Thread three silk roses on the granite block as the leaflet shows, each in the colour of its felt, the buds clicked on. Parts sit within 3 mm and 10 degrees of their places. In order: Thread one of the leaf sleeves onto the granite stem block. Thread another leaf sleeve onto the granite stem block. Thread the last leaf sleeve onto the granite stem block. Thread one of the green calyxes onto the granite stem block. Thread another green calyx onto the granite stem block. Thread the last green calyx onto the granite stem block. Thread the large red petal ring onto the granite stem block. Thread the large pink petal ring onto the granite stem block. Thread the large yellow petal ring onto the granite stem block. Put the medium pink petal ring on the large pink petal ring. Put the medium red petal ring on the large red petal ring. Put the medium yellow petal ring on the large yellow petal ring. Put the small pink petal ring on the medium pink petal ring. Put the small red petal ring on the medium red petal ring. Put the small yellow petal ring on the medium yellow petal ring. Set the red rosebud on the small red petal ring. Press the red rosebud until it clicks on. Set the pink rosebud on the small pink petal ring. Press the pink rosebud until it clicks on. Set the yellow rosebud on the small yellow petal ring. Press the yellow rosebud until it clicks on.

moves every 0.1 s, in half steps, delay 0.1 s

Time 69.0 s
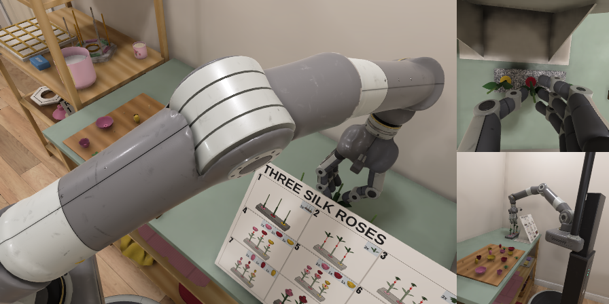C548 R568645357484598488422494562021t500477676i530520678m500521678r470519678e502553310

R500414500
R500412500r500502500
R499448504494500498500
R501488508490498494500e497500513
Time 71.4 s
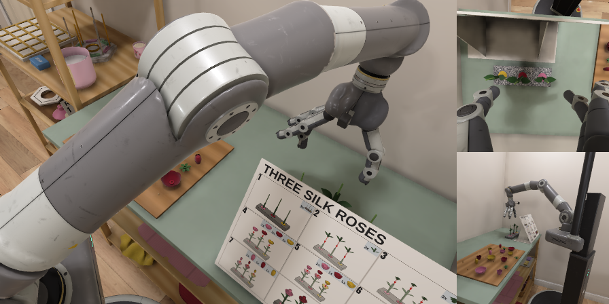C548 R560629368488598485422500562125t500423676i530619662m500571678r470625657e494546315

R437510557501502498500t500507500m500487501
R434510554501502498500t500508500m500488500
R432510550503502500500t500508500m500488500
R429510548t500509500m500488499
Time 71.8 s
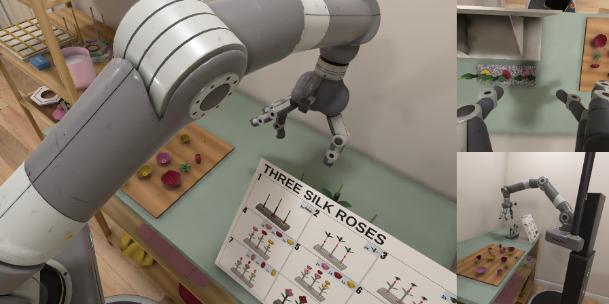C548 R545632381489598485423501564102t500430676i530619662m500556678r470625657e489541319

R427512543503502500500t500510500m500488494e480484502
R427512541t500510500m500488488
R425512537503502500500t500510500m500487484
R422512537t500510500m500489488
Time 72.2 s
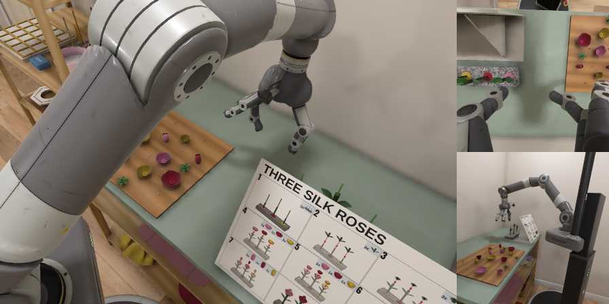C548 R529635390489599487424500565076t500441676i530619662m500540670r470625657e484538320

R422512531501502498500t500510499m500497493
R420514527501502498500t500512493m500498498
R420514524503502500500t500512488m500498499
R420516521503502500500t500512484
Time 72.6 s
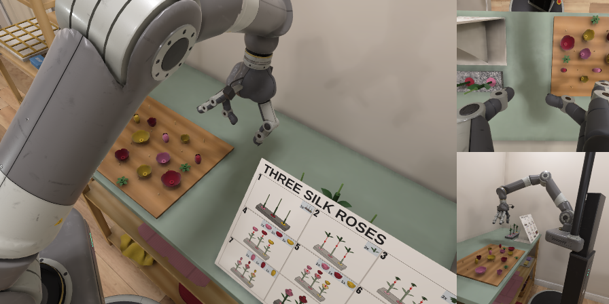C548 R511638397490599488425500566056t500454673i530619662m500533660r470625657e478534322

R419516516t500511489m500499500
R415516515503502500500t500503500i500504497m500496499r500497502
R417516512t500496503i500506495m500499500r500500499
R418518507501502498500t500499498r500501499
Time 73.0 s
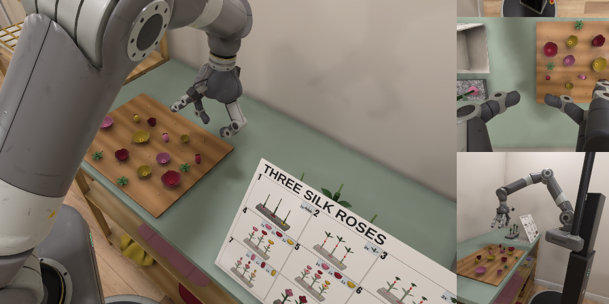C548 R492641401491599490426500567042t500464662i530620661m500530660r470623659e472530323

R417520503t500502495m500501500
R416522500503502500500t500504496
R417522496t500499500
R418522492t500500501i500498502m500497499r500496504
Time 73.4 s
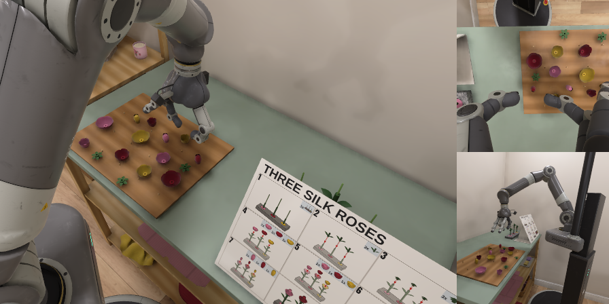C548 R474646401492599491427500568042t500465658i530625657m500530660r470625657e466526324

R420524490501502498500t500501499i500500499m500501500r500500501
R421528489t500500499i500499500m500499500
R422530484503502500500t500501499i500498502m500497500r500497502
R424530481t500503499i500497503m500497499r500494505
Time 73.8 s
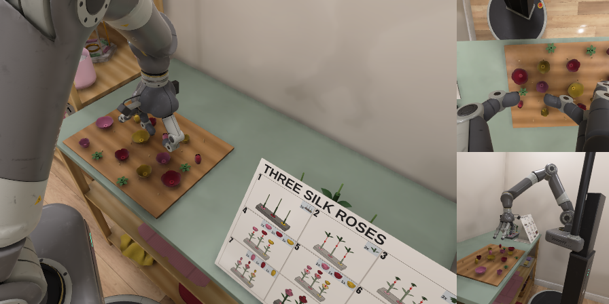C548 R456652399493599492428500569041t500465658i530620661m500529659r470624658e460524325

R426534477501500498500t500502500i500503497m500502501r500503497
R427540475501502498500t500502500i500505495r500503497
R432544475r500505496
R438548474503502500500r500505496
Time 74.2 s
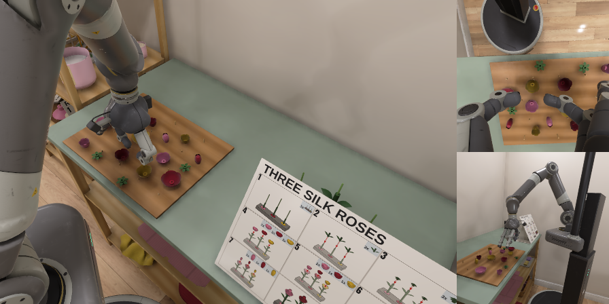C548 R439661394494600494428501570040t500467658i530622659m500530660r470619662e455523327

R451554477r500505496
R463554482r500505496
R479548488
R491538492501502498500
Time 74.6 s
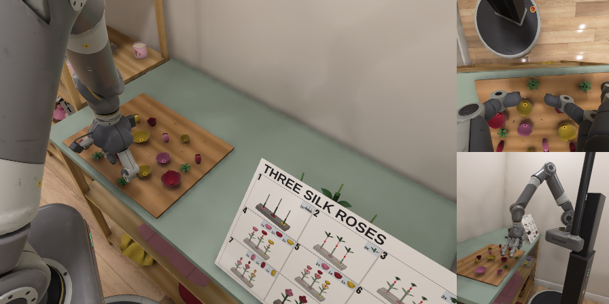C548 R429672389495600494429500570040t500467658i530624657m500530660r470623658e453525334

R497520497r500502498
hold
hold
hold
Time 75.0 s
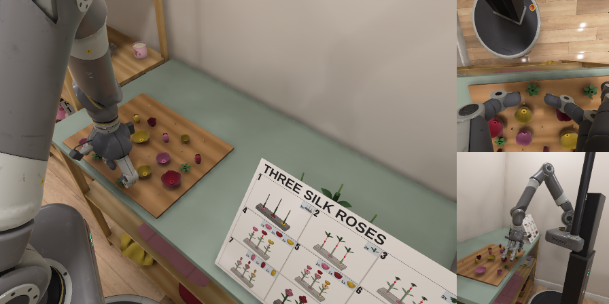C548 R429676389495600495430500571040t500467658i530624657m500530660r470623659e452527338

R500520500
R499538502
R500542503
R502536501
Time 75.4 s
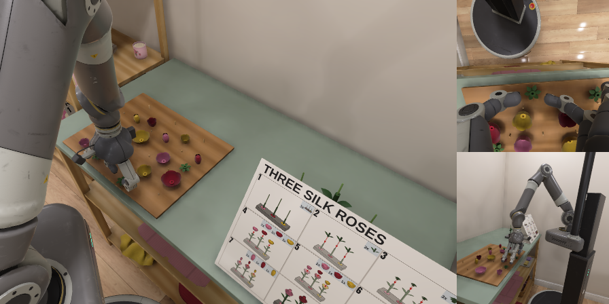C548 R429682389495600495430500571040t500467658i530624657m500530660r470623659e453530341

R501526498
R500518500
R500510500
Rr500502498
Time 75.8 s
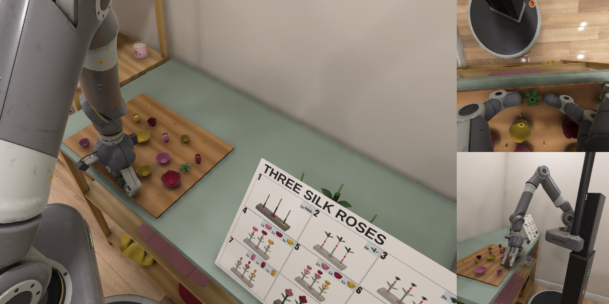C548 R429687389495600495430500571039t500467658i530624657m500530659r470623659e454533346

hold
Rm500501501r500503498
Rr500503497
Rt500505500m500496501r500502498
R498502499
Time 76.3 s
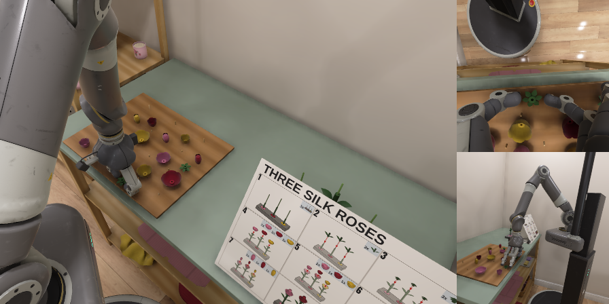C548 R429687389495600495430500571039t500467657i530624657m500530659r470624657e453533346

Rm500496501
R500500497t500503500m500496500
Rm500496501
Rt500503500m500496500
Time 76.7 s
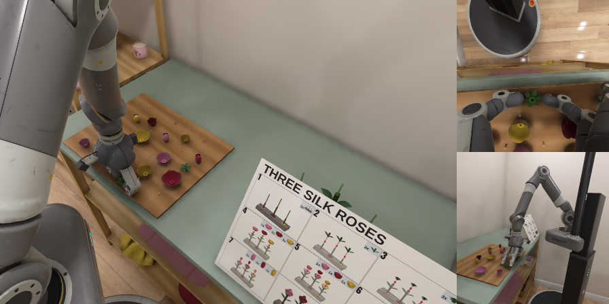C548 R429687389495600495430500571030t500472658i530624657m500526660r470625656e453533346

Rt500503500m500496500
Rt500499500m500500501
Rt500500499i500498502m500497499r500497503
Rt500501499i500494505m500496498r500493506
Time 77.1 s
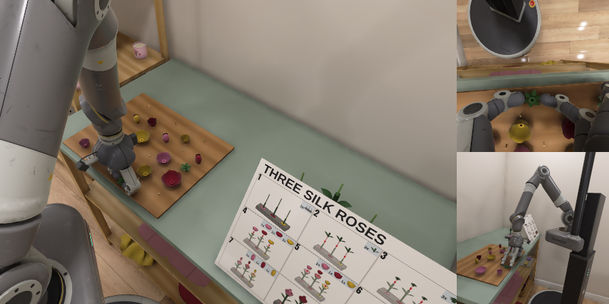C548 R429687389495600495430500571026t500473658i530624657m500523660r470625656e453533346

Ri500493506r500493506
Rt500503499i500492506m500496499r500493506
Ri500492506r500492506
Ri500492506
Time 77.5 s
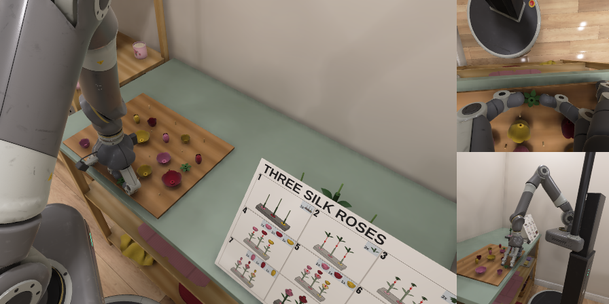C548 R429687389495600495430500571025t500473657i530618662m500521659r470621660e453533346

Rt500503499i500492505m500496499r500492506
Ri500492505r500492506
Rt500504499i500492505
Ri500492505m500495498r500492506
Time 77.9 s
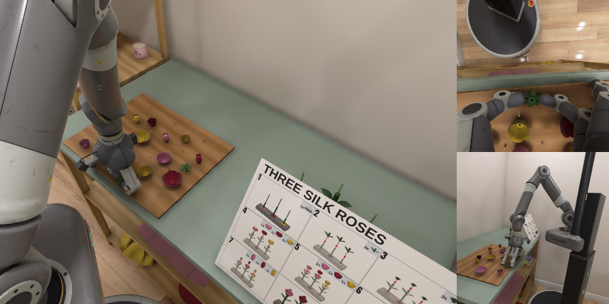C548 R429686389494600496429499571024t500473657i530612667m500521660r470618663e454533345

hold
Ri500492505r500492506
hold
hold
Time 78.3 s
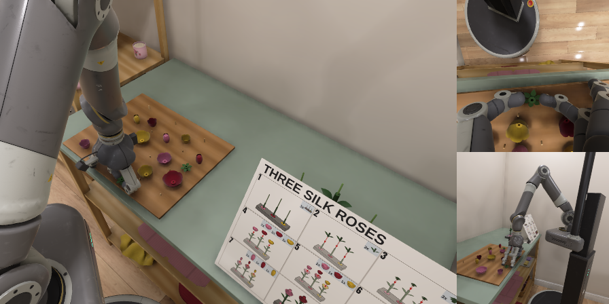C548 R428686389494600497430498571024t500474658i530609668m500521660r470616665e454533345

R501504498i500492505
R501492498
R503474500e502490486
R507446504e503476466
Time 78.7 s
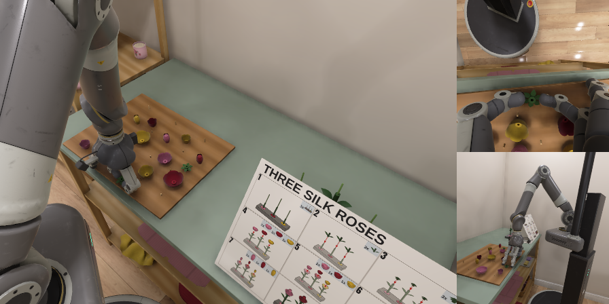C548 R429685389494600497430498571024t500474658i530605671m500521660r470612667e454532344

R517422511e497464448
R530414520
R544416529499502502500
R551430532499514502500
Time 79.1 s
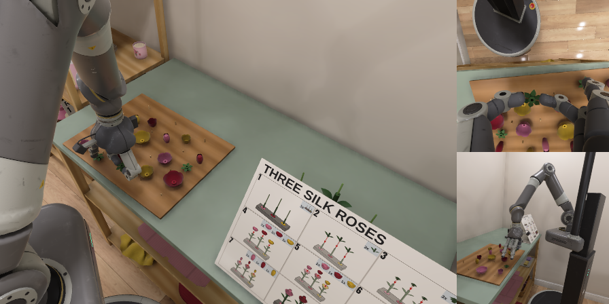C548 R432670391495600496430500571024t500474658i530601674m500521660r470609669e454526333

R554446532498526499500
R555456531498532499500
R558464527500534500500
R563468524500536500500
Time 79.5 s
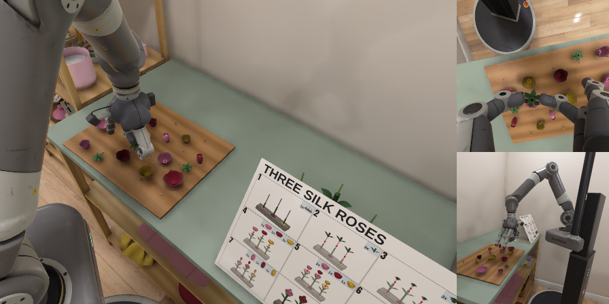C548 R444657398495600496442500582024t500474658i530601674m500521660r470609669e455523327

R564470523498536499500
R563474521498536499500
R564476520498536499500
R568478515500536500500
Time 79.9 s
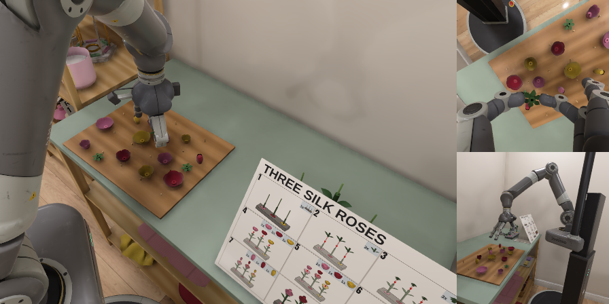C548 R458650404494600497467501594024t500474658i530601674m500521660r470609669e457523326

R569480511500534500500
R570484509498534499500
R569486508498536499500
R570486504500536500500
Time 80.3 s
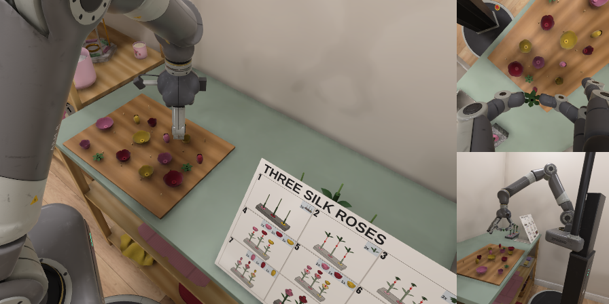C548 R473646407493600498494502600024t500474658i530601674m500521660r470609669e460524326

R571486499500534500500
R572490495500534500500
R572492492500534500500
R571492489498536499500
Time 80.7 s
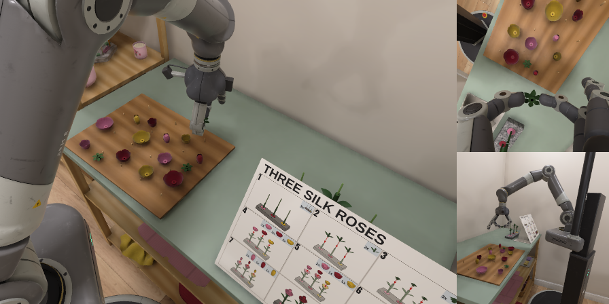C548 R489643407492600499522502598024t500474658i530601674m500521660r470609669e464526326

R570492485498536499500
R569494482500534500500
R569496480500534500500
R567496476500536500500
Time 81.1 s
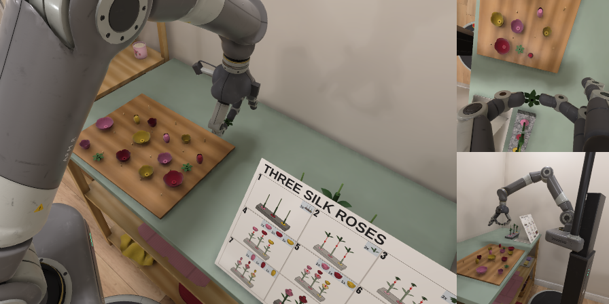C548 R505642404493600501547503588024t500474658i530601674m500521660r470609669e468528326

R566496471500536500500
R565498469500534500500
R565500466499534502500
R567502460499530502500
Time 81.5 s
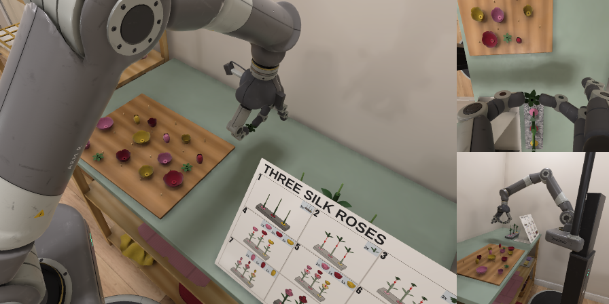C548 R520641398493600503570503572024t500474658i530601674m500521660r470609669e472530325

R570502454500524500500
R573504444498514499500
R574506437
R569512433
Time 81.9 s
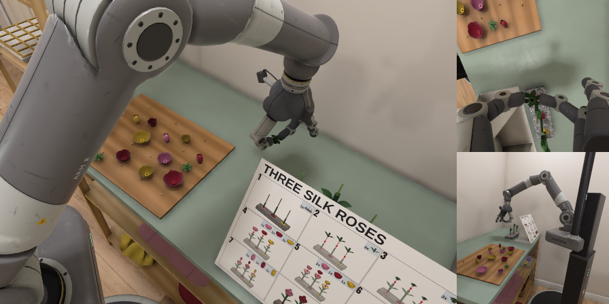C548 R535641388492600503582504558024t500474658i530601674m500521660r470609669e477532322

R562516435501500498500
R546520448
R528520463
R513514482500500500500
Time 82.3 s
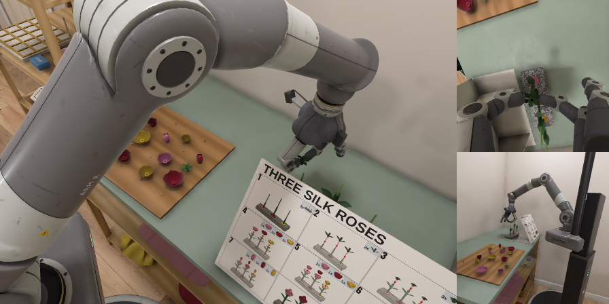C548 R549645374493600504582504558024t500474658i530601674m500521660r470609669e483535317

hold
hold
hold
hold
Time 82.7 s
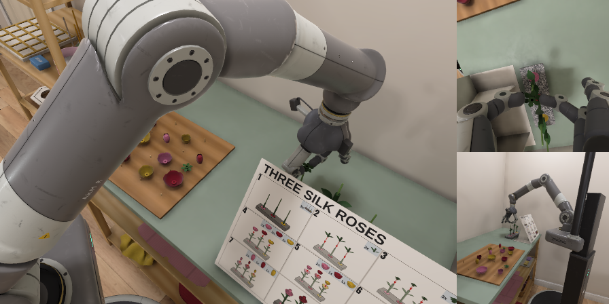C548 R551647372493600504582504558024t500474658i530601674m500521660r470609669e484536316

R498506499
R497512500
R497516500
R500518500
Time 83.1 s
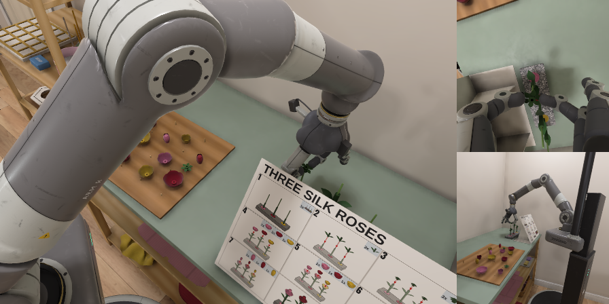C548 R550648372493600504582504558024t500474658i530601674m500521660r470609669e484536317

R500512500
hold
hold
hold
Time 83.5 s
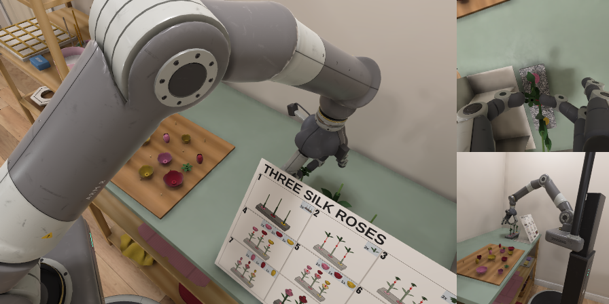C548 R550650372493600504582504558024t500474658i530601674m500521660r470609669e485537317

R500524500
R500546500
R500546500
R500530500
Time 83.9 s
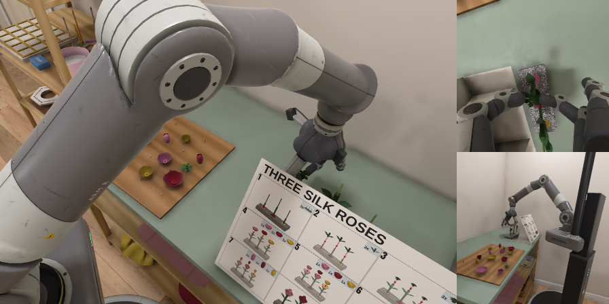C548 R550655372493600503582504558024t500474658i530601674m500521660r470609669e487538318

R498514499
hold
hold
hold
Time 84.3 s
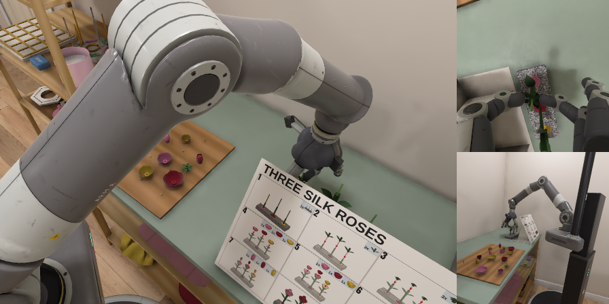C548 R550660372493600504582504558024t500474658i530601674m500521660r470609669e488540318

R500498500t500501500m500497499
R500496500t500500499m500499500
Rt500498500m500502500
R500494500t500497500m500503500
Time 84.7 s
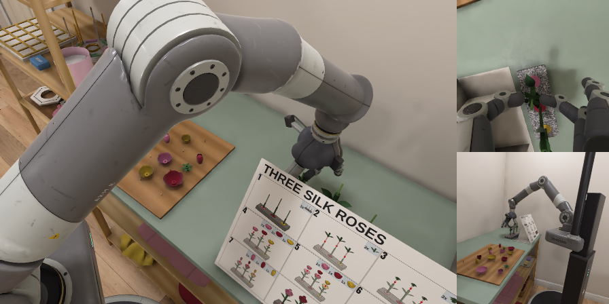C548 R550659372493600504582504558025t500473658i530601674m500522660r470609669e488540318

R500484500t500496500m500504500
R500470500t500494500i500507496m500507500r500504497
R500450500t500496500i500515491r500510493
R496436502500502500500i500516489r500511492e482480487
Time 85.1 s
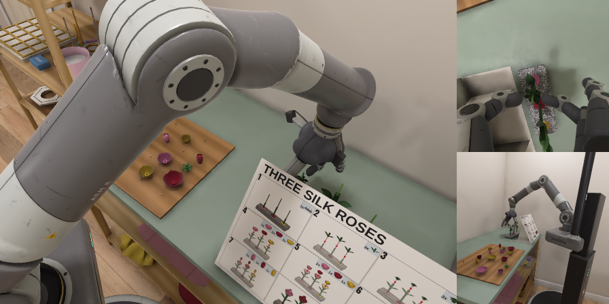C548 R550654372493600504582504558035t500469658i530604672m500527660r470611668e487538318

R475446518497514500500i500514490r500511491e471474497
R451464534496528499500i500510492m500501500r500507494
R431484549496534499500i500507494
R421498548497534497500i500504497r500505496
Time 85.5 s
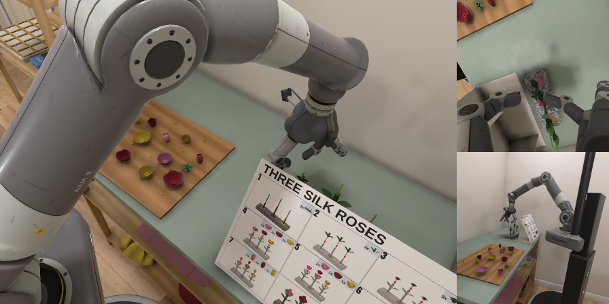C548 R543644378494600503589504545040t500467657i530622659m500530660r470621660e480533318

R419504544497534497500r500503497
R419506544496534499500i500503497
R419510544496534499500
R416512542496534499500
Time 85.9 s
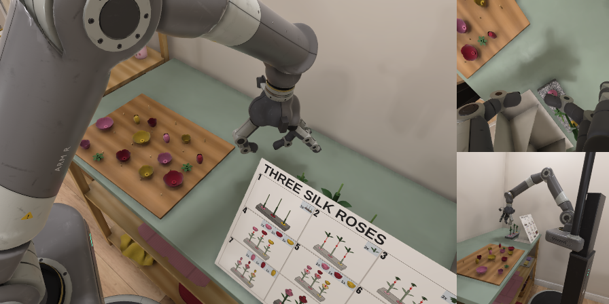C548 R525645388497600501598503520040t500467658i530624657m500530660r470624657e470528323

R415512536496534499500
R415514536497536500500
R414516535496536502500
R416516532494534501500
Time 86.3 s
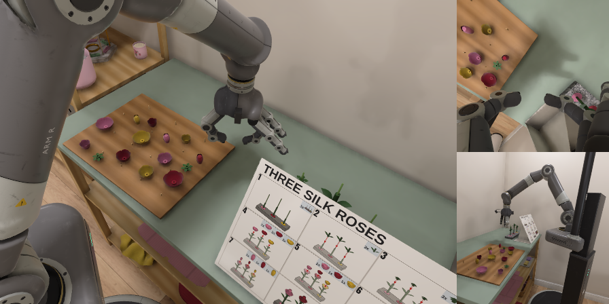C548 R506648396497600499600503492040t500467658i530625657m500530660r470625657e461525328

R415516530496534499500
R413516529497534500500
R414516528496534502500
R414518525496534502500
